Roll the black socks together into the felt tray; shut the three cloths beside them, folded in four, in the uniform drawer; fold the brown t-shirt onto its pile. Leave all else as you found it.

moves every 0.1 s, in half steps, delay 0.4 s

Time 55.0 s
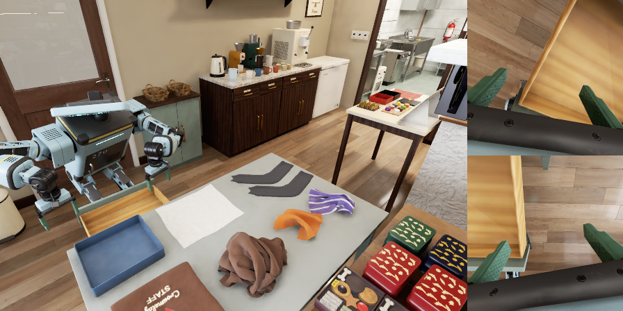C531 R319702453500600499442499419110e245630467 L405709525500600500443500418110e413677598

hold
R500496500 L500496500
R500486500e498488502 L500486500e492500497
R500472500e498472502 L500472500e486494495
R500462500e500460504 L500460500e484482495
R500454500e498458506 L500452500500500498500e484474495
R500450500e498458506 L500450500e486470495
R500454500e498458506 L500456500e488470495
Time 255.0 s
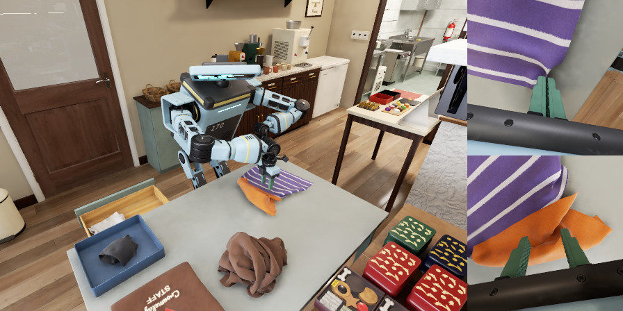C531 R542695502500600500550500413046e469629480 L549709577513599489427517566002e604642626

R500540500
R500542500
R500538500
R498532500
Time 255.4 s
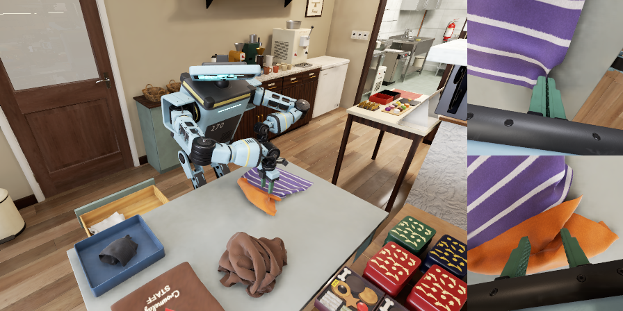C531 R543700502500600500551500414046e470632480 L549709577513599489427517566002e604642626

R500524500
R500512500
hold
hold
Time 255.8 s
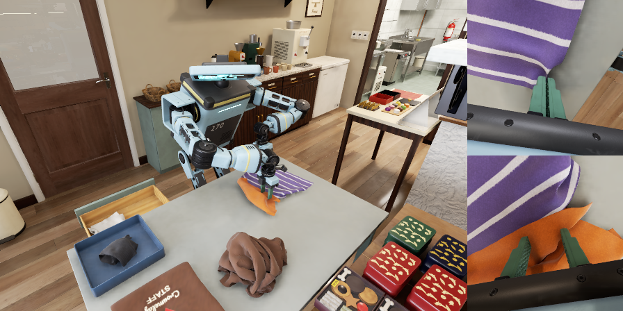C531 R542710502500600500551500414046e470637481 L549709577513599489427517566002e604642626

hold
R498504500500500500493
R498504498500500500490
R496504498500500500490
R496504498500500500490
R496504498502500502490
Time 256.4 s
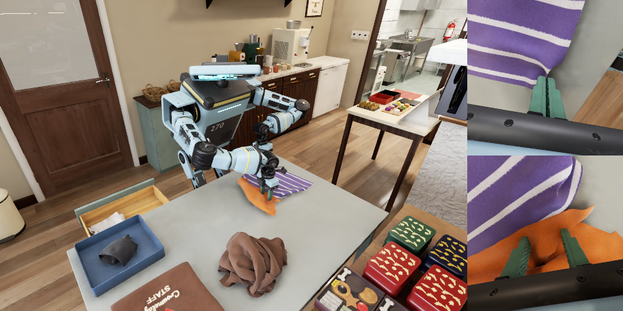C531 R543711502500600500551500414046e470638481 L548709577513599489427517566002e604642626

R496502498502500502490
R496502498
R496502498500500500491
R496502498
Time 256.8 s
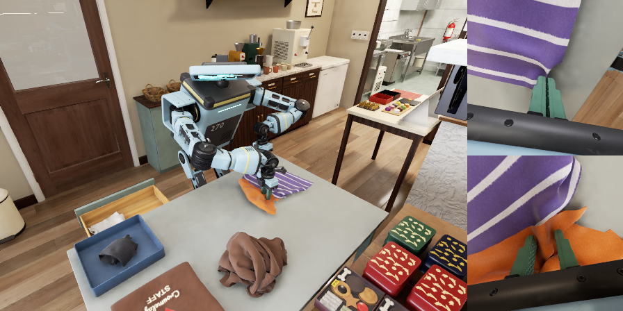C531 R542711502501600500551499414027e470638481 L548709577513599489427517566002e604642626

R496502498500500500495
R496502498500500500495
hold
hold
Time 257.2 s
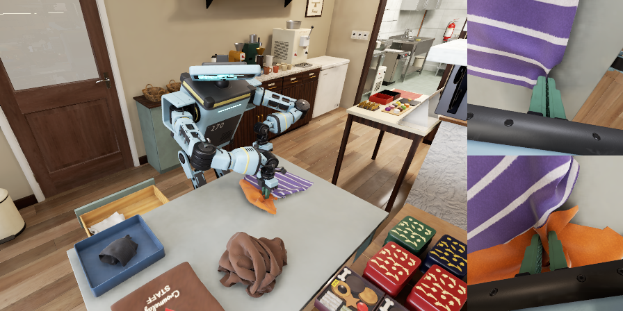C531 R542711501500600500551500414010e469638481 L548709577513599489427517566002e604642626

hold
hold
R492492493e494486494
R485480489
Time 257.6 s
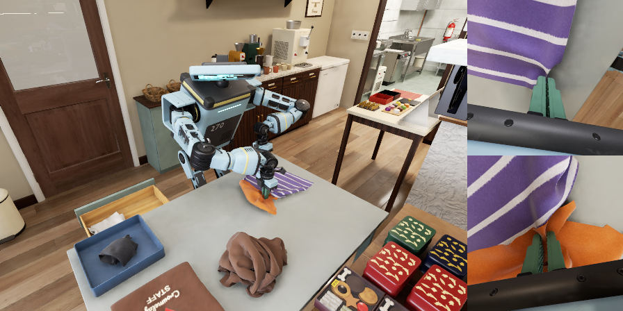C531 R541711501500600500551500414008e469638481 L549709577513599488427517566002e604642626

R479470484
R477462482
R473458480
R472454478
R472452478
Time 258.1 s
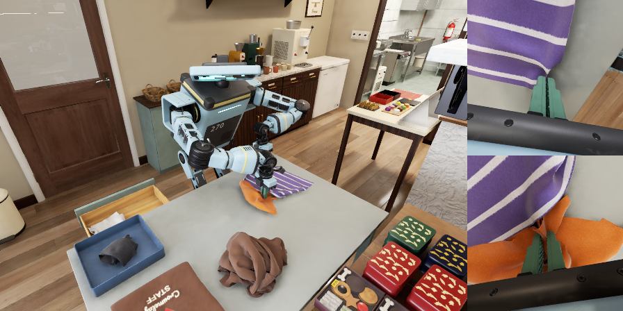C531 R539708499500600500551500414008e467636479 L549709577513599489427517566002e604642626

R472452478
R473458480
R477462482
R481470485
